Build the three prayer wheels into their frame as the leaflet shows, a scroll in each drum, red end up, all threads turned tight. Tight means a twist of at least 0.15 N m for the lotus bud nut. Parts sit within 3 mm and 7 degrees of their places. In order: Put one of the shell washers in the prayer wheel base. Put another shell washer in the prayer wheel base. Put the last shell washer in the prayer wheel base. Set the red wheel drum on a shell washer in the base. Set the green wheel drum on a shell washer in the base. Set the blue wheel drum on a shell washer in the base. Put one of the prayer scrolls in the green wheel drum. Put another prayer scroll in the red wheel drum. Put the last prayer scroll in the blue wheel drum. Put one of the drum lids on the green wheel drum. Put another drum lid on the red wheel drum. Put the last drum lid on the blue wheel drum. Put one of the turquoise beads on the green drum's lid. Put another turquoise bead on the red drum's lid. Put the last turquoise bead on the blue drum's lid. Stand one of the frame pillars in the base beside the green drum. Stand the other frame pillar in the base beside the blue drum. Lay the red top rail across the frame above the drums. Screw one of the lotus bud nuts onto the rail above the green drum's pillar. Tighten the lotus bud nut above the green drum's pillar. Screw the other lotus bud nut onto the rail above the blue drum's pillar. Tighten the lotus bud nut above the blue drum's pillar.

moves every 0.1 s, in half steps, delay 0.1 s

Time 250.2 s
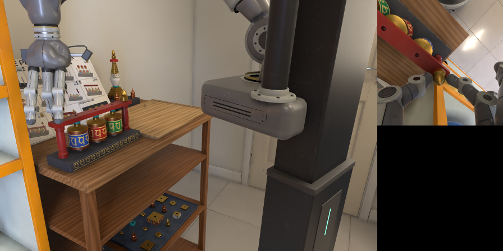C519 R413552434501600495534495406024t500474676i530603673m500522678r470602673e493436470

R500500500500410500500i500515490m500502500r500518488
R500500500500422500500i500513491r500515489
R500500500500450500500i500510492r500510493
R500500500500480500500i500507494r500506495
hold
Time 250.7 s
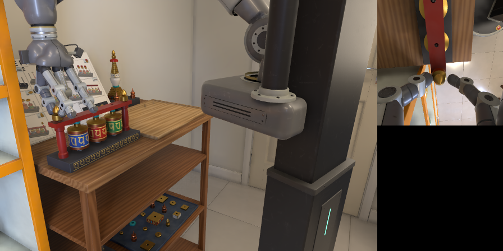C519 R412552434504600496581495442026t500474676i530621660m500524678r470623659e491439473

Ri500504497
Rt500501500m500498500r500501499
R500500500500504500500t500504500m500495500r500501499
R500500500500506500500
R500500500502508501500t500504500m500495500
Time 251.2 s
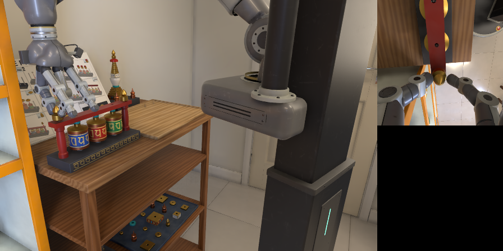C519 R412552434504600496579495439020t500476676i530624657m500520678r470624657e491439473

R501500498500512500500t500499500m500495500
R503500499500532500500t500502499i500499501m500495498r500500501
R502500501500558500500t500507498i500494505m500490496r500495504
R500500500500578500500t500512496i500493506m500484493r500493506
R500500500500592500500t500512496i500492506m500484493r500493506
